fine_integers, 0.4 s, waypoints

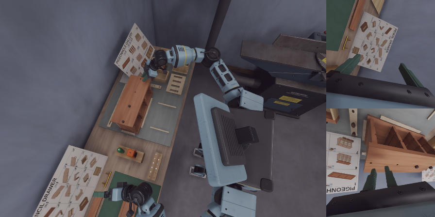R 662 -317 274, 53 31 -79, -50 87 0, 24. L 598 382 342, 84 28 -46, 44 15 89, 110. Base. Camera 338 213 1182, 13 -36 -92, -96 -28 -3
66169,-31691,27427,-6452,24068,2186,2434,59761,38222,34189,13178,18401,11144,10985,0,0,0

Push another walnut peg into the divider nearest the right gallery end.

65034,-40595,25080,-6451,24092,2181,2434,59757,38233,34217,13171,18404,11149,10985,-6,-6,0
